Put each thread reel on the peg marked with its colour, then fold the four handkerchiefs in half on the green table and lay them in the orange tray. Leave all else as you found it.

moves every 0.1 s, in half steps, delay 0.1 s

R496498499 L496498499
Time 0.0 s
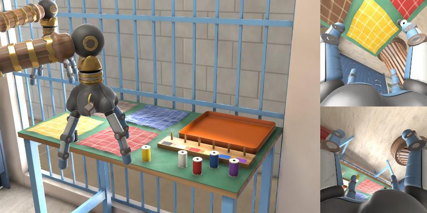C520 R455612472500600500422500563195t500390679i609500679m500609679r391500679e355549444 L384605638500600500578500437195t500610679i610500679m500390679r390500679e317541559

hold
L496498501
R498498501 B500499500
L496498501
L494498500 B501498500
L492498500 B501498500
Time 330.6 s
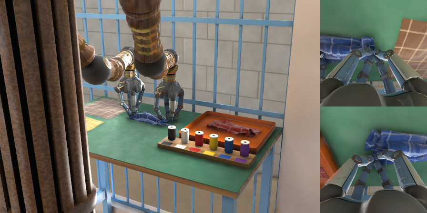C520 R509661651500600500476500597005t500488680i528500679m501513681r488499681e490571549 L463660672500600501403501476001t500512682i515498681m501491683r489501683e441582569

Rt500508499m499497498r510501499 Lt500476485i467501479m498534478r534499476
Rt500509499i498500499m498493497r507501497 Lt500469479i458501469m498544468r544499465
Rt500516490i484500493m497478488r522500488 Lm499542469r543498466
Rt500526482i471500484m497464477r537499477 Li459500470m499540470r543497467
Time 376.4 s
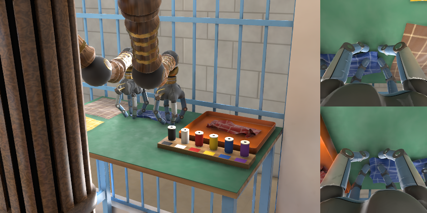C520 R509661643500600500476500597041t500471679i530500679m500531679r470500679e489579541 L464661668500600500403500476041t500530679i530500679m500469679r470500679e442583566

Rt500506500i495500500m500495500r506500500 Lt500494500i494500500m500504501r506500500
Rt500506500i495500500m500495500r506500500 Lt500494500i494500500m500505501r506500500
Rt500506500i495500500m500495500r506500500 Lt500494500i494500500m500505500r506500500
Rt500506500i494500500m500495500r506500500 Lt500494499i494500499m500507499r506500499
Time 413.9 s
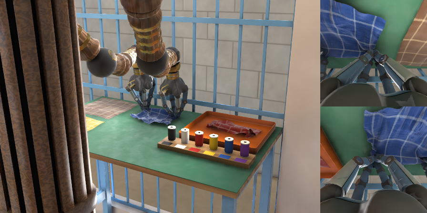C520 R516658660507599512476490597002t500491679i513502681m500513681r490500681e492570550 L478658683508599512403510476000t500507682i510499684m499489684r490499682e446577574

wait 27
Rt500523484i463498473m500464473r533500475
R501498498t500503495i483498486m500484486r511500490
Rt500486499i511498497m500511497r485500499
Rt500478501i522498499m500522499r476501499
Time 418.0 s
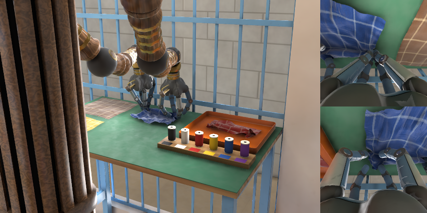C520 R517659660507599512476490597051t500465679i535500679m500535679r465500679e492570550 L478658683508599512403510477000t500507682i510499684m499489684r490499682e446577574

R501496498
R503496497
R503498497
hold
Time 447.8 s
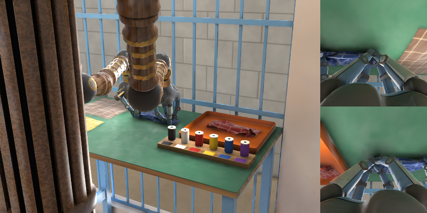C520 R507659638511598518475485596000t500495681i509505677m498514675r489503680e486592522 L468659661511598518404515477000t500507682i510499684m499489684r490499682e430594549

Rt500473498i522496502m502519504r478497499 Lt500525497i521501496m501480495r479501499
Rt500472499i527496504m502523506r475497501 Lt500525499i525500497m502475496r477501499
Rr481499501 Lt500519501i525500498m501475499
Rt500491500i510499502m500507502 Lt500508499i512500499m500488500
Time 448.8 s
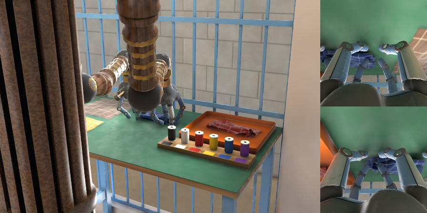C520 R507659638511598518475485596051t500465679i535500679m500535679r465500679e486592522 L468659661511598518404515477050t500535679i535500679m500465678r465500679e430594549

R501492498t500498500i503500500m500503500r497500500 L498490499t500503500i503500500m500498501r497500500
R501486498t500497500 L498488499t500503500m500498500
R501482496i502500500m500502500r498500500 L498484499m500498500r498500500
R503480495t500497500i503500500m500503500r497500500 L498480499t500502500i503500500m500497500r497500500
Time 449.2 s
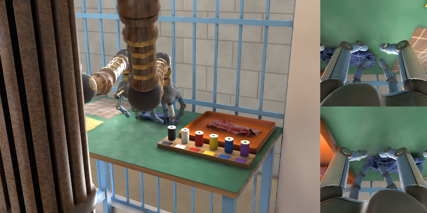C520 R508656638511598518475485596056t500462679i537500679m500538679r462500679e486592522 L468657662511598518404515477055t500538679i538500679m500463679r463500679e430594549

R503478497m500502500r498500500 L496478501t500502500
R505476496 L497476503
R506474498 L497474503e519490507
R508476500 L497476505
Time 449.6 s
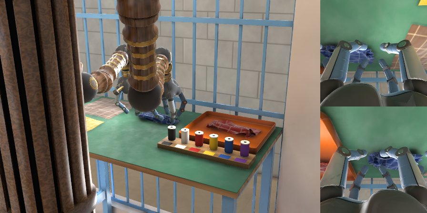C520 R509651638511598518475485596060t500460679i540500679m500539679r461500679e486592522 L467651663511598518404515477060t500540679i540500679m500460679r460500679e432593549

R509476502 L498476507
R511476501 L498476509
R513476503 L499476511
R513476503 L497476513
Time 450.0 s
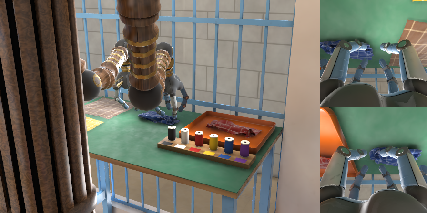C520 R512646639511598518475485596060t500460679i540500679m500539679r461500679e487591523 L467646665511598518404515477060t500540679i540500679m500460679r460500679e435591552

R513478503e498490517 L499476513
R511480501 L498478509
R507482502 L498482507
R506486500500500500500 L499488504
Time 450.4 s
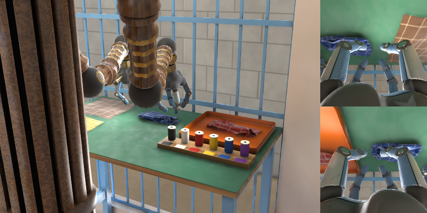C520 R513642640511598518475485596060t500460679i540500679m500539679r461500679e487590525 L467642668511598518404515477060t500540679i540500679m500460679r460500679e437589554

R504490501 L501490502
L500494500
R501498498
hold
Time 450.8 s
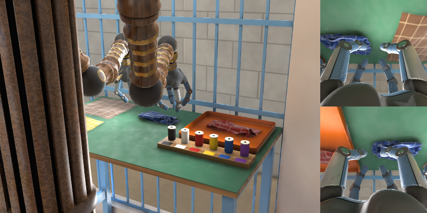C520 R514641640511598518475485596060t500460679i540500679m500539679r461500679e487590526 L467641668511598518404515477060t500540679i540500679m500460679r460500679e437589555

hold
hold
B500505500
B500514500
B500525501
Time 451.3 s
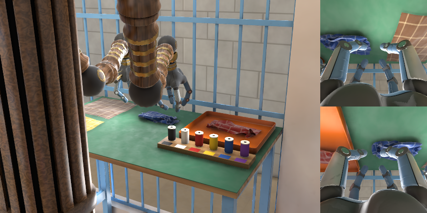C520 R513641641510598518475485596060t500460679i540500679m500539679r460500679e485590527 L465641669511598518404515477060t500540679i540500679m500460679r460500679e435589556

B500535501
B500543501
B500549501
B501554502
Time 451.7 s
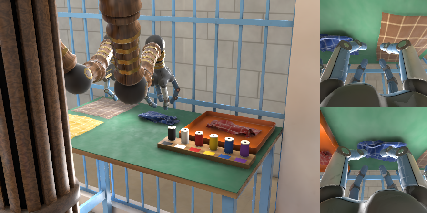C520 R493641653511598518475485596060t500460679i540500679m500539679r460500679e469590537 L445641681511598518404515477060t500540679i540500679m500460679r460500679e419589566

B501557502
R499498498 B500559502
B500560501
B500559501
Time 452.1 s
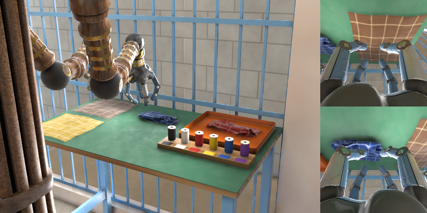C520 R473641666511598518474485596060t500460679i540500679m500539679r460500679e446590551 L425641694511598518404515477060t500540679i540500679m500460679r460500679e397589580

B500555502
B500550502
B500544501
B500536501
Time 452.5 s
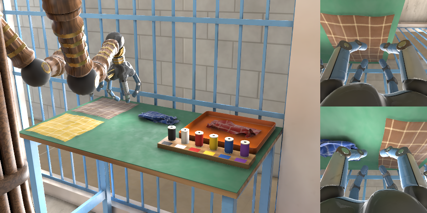C520 R452641678511598518474486595060t500460679i540500679m500539679r460500679e427590564 L404642706511598518404515476060t500540679i540500679m500460679r460500679e377589592

B500527501
B500518501
B500508500
hold
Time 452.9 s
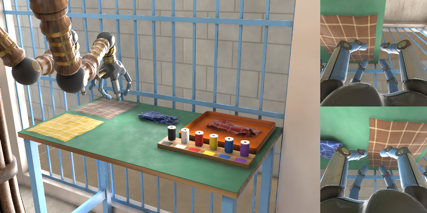C520 R444641683511598518474486595060t500460679i540500679m500539679r460500679e419590568 L397641711511598518404515476060t500540679i540500679m500460679r460500679e369589596

hold
hold
hold
hold
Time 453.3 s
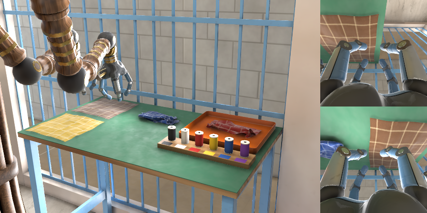C520 R445641682510598518474485595060t500460679i540500679m500539679r460500679e419590568 L397641710511598518404515476060t500540679i540500679m500460679r460500679e370589596

hold
hold
hold
R501498498500504500500 L501498498500498500500
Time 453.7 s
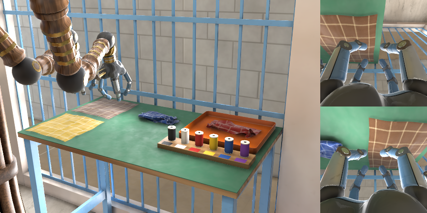C520 R445641683511598518474485595060t500460679i540500679m500539679r460500679e419590568 L397641710511598518404515476060t500540679i540500679m500460679r460500679e369589596

R503498497501510502500 L500498500498496501500
R506498498501516504500 L499498502498496501500
R506498500499522504500 L501498504498494501500
R508498500499528504500 L502496506498490501500
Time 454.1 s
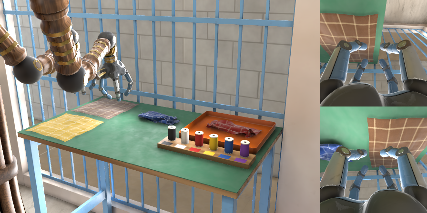C520 R446641683510598517486485598060t500460679i540500679m500539679r460500679e419589570 L397641711510598517405514472060t500540679i540500679m500460679r460500679e371588598

R510498499499532504500 L502496506496490501500
R510498499500532506500 L502498506496490501500
R510498499500532506500 L500498506496488501500
R510498497499534504500 L500496506496488501500
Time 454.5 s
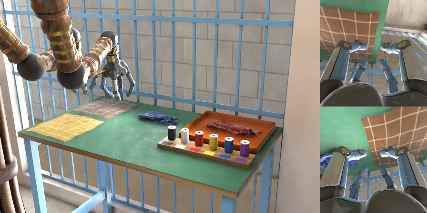C520 R448641683510599513511486598060t500460679i540500679m500539679r460500679e419587572 L397641713508599514408513464060t500540679i540500679m500460679r460500679e374585601

R510496499499534504500 L502496506496490501500
R510496499500532506500 L502498506496490501500
R510498499500532506500 L502498506496490501500
R510500499500534506500 L502496506496490501500
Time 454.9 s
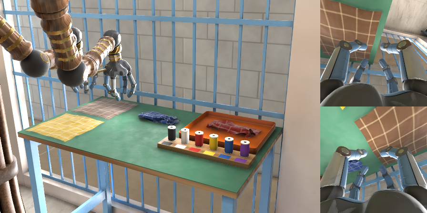C520 R451641683509599510537487592060t500460679i540500679m500539679r460500679e418585575 L398641715506599512411511456060t500540679i540500679m500460679r460500679e377582604

R510498499500534506500 L500496506496488501500
R512496499499532504500 L500498506496488501500
R512498499499532504500 L502496506496490501500
R510498499500532506500 L502498506496490501500
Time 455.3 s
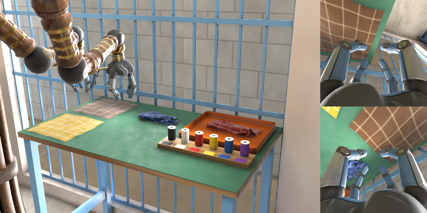C520 R453641684507600508560490579060t500460679i540500679m500539679r460500679e418583578 L398641717505600509415508448060t500540679i540500679m500460679r460500679e379579607

R510496499502532506500 L502498506498490501500
R508496498501528504500 L502496506498490501500
R508498498499524502500 L501496502498492501500
R506498498499518502500 L501498502498494499500
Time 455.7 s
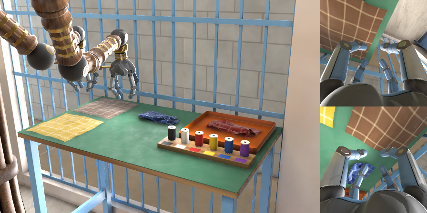C520 R455641684504600506576493564060t500460679i540500679m500539679r460500679e418581580 L398641718504600507419507442060t500540679i540500679m500460679r460500679e381577610

R504498499501512502500
L500498500500498500500
hold
hold
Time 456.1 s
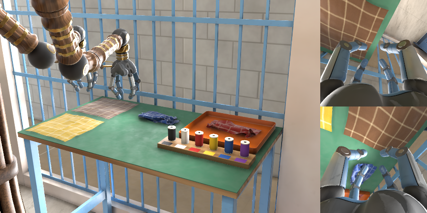C520 R456641684504600506580493560060t500460679i540500679m500539679r460500679e418581581 L398641719504600506420507440060t500540679i540500679m500460679r460500679e381577611

hold
Lt500504501i505500502m500496501r495500501
Lt500520506i532500506m500480505r468500506
Lt500541506i568500500m500455505r432500500
Lt500554500i590500481m500446500r410500481
Lt500548494i574500472m500451494r426500472
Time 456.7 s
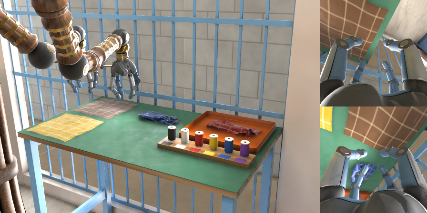C520 R456641684504600506580493560060t500460679i540500679m500539679r460500679e418581581 L398641719504600506420507440122t500571685i588500685m500430685r412500685e381577611

Lt500528494
Lt500512497
Lt500505499
hold
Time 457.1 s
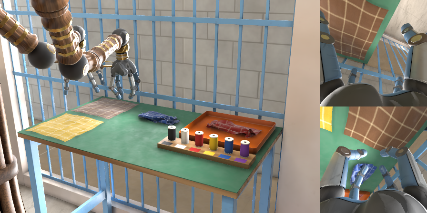C520 R456641684504600506580493560060t500460679i540500679m500539679r460500679e418581581 L398641719504600506420507440195t500610679i645500659m500391679r354500658e381577611

Lt500500499m500499500
Lt500499500
Rt500497501i506500502m500504501r494500502 Lt500499500
Rt500480505i522500505m500520505r479500505
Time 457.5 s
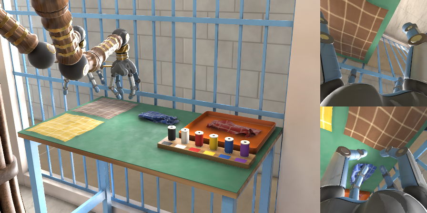C520 R456641684504600506580493560061t500459679i541500679m500540679r459500679e418581581 L398641719504600506420507440195t500610679i645500659m500390679r354500658e381577611

Rt500454505i571500499m500545505r429500499
Rt500443500i583500488m500554501r417500488
Rt500455495i569500480m500550495r432500481
Rt500475494m500530494
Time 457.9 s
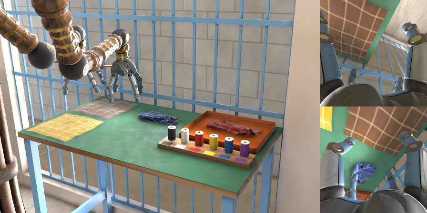C520 R456641684504600506580493560176t500400682i623500673m500596683r377500674e418581581 L398641719504600506420507440195t500610679i645500659m500390679r354500658e381577611

Rt500489497i516500489r484500489
Ri513500490r485500489
hold
Rt500501500
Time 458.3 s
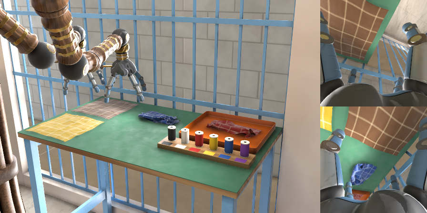C520 R456641684504600506580493560195t500389679i644500659m500609679r356500659e418581581 L398641719504600506420507440195t500610679i645500659m500390679r354500658e381577611

Rt500508500m500495500 Lt500494500m500506500
R499500496t500513500m500489500 Lt500488500m500512500
Rm500489500 L499500496t500488500m500512500
R499502498t500508499m500489499 L501502496t500491500m500511500
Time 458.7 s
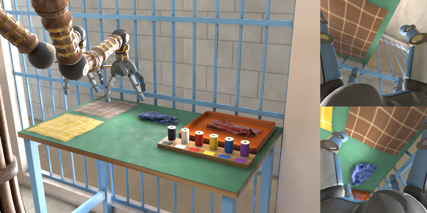C520 R456641684504600506580493560178t500401679i645500658m500599679r354500658e418581581 L398641719504600506420507440177t500599679i645500659m500402679r354500658e381577611

R498504501t500505499m500489499 L503504497498500501500t500494500m500511500
R498504501t500505500m500489500 L503504497t500495500m500511500
R498504499498500501500t500506500m500488500 L501504498t500495500m500511500
R498504499t500507500m500487500 L501504498t500493500m500512500
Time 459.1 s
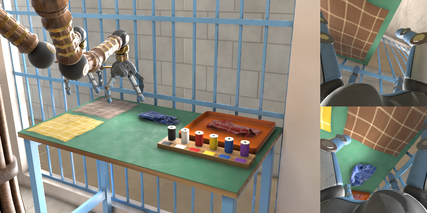C520 R455643684504600505580494560157t500409679i645500658m500585679r354500658e419581581 L399643719503600505420506440156t500591679i645500659m500415679r354500658e381576611

R498504499t500508500m500488500 L503504497t500492500m500512500
R498504499t500508500m500488500 L503504495t500492500m500512500
R498504499501500502500t500508500m500488500 L503504495t500492500m500512500
R498504499t500508500m500488500 L503504497t500492500m500512500e508490508
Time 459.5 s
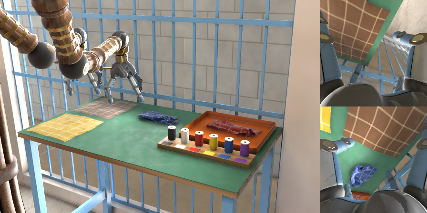C520 R455644685503600505580495560129t500420679i645500658m500568679r354500658e419580582 L399644718503600505420506440128t500579679i645500659m500431679r354500658e381577611

R498506501t500509500m500488500 L503504497499500502500t500492500m500512500
R498506501t500509500m500488500 L503504497t500492500m500512500
R498504499500500500500t500509500m500488500 L501504498t500491500m500512500
R498504499t500512500m500488500 L501504496t500489500m500512500
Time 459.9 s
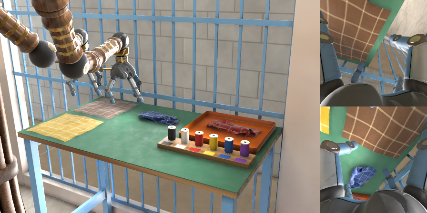C520 R454645685503600505580495560106t500430679i645500658m500556679r354500658e419580582 L400645718502600504420505440106t500570679i645500659m500444679r354500658e382575612

R498504499498500501500t500512500m500488500 L503504495t500488500m500513500
R498504499t500512500m500488500 L503504495t500488500m500513500
R498504501t500512500m500488500 L503504497t500488500m500513500
R498504501t500512500m500494500 L501506498t500487500m500506500
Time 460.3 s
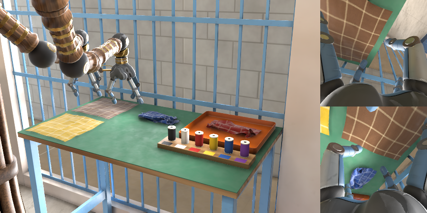C520 R454647685503600504580496560076t500446679i645500658m500541679r354500658e419579583 L401647718502600504420504440076t500555679i645500659m500459679r354500658e382576611

R498504499t500512500m500495500 L501504498498500501500t500487500m500506500
R498504499t500512500m500496500 L503504497t500487500
R498504499t500506500m500499500 L503504497t500497499m500503499
R498504501t500506498i498500502m500488496r502500502 L503504495t500493497i499500500m500512495r501500501
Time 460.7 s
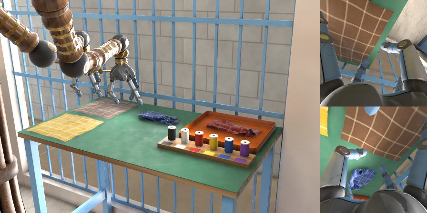C520 R453648686503600504580496560056t500460679i645500658m500536679r354500658e419579583 L401648718502600503420504440056t500540679i645500659m500465679r354500658e382575612

R498504501498500501500t500502500i501500499m500499500r500500499 L503504495t500497500i501500499m500501500r500500499
R498504499t500503499i501500500m500497499r501500500 L503504497m500498501
R498504499t500510497i496500504m500488495r502500502 L501504498t500498501r499500499
R498504499t500503501i500501500m500503501r497500497 L501504498t500496498i502500498m500505498r498500498
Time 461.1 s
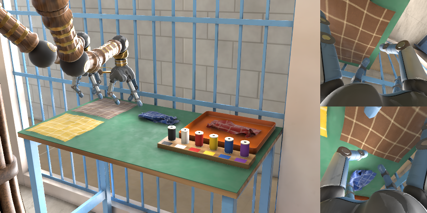C520 R453650686502600503580497560044t500466677i645500658m500529677r359500662e419578584 L402650718502600503420504440050t500537679i644500660m500466678r358500661e381576612

R498504501501500502500t500503499i499500501m500495498r497500497 L503504495498500501500t500498500i503500497m500499500r495500496
R496504499t500497502i504500496m500509503r495500496 L503504495
R498504499t500498501i503500497m500506502 L503504497i504500496
R498506499i503500497 L503504497m500498501
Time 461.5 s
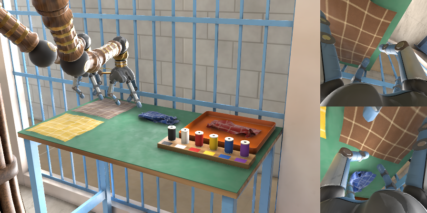C520 R452651687501600503580497560046t500466678i643500660m500532678r357500661e419578585 L403651717502600502420503440049t500535679i643500660m500466678r356500659e381575613

R498504499i504500496r496500496 L503504497i504500496
R498504499500500500500 L501504498i503500497
R498504501r497500497 L501504498
R498504501498500501500r496500496 L503504495498500501500
